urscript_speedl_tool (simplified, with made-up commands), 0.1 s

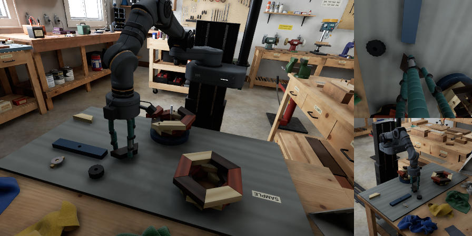R -147 410 525, -1 100 -1, -60 1 80, 52. Base. Camera 459, 4 47 88, 100 -8 0

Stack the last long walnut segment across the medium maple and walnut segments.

speedl(in_tool([-0.133, 0.018, -0.160, -0.05, -0.06, -1.53]), a=5)
rq_move(170)
set_base([0.000, 0.000, 0.00])
